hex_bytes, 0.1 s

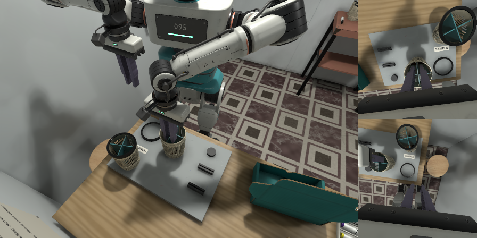R -180 416 528, 0 100 0, -87 0 50, 22. L -47 531 365, 0 100 0, -87 0 49, 16. Base. Camera 664, -3 77 64, 100 3 0

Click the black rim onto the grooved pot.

800800800800800800D4C7FF77674F800800800DFB800800800
